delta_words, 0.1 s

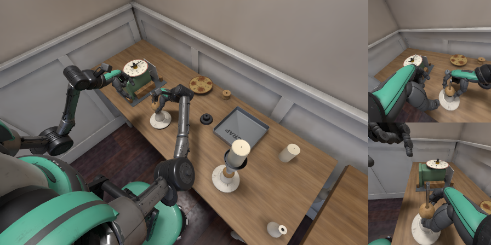R -193 659 524, -53 83 -16, -35 -4 94, 37, tips 15 18 124, 24 71 125, 7 70 125, -11 43 56, -22 42 51. L -274 519 508, 42 91 0, -2 0 -100, 40, tips 15 -9 124, 15 -84 126, 6 -44 74, -10 -40 66, -21 -39 59. Base. Camera 794, -7 84 53, 100 8 0

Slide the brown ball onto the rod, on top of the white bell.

R down 20 tipaway 0 close 15t504531492i498483495m500489496r500500500l500500500 L right 0 close 1t500500500i500500500m500500500r500500500l500500500 B500500500
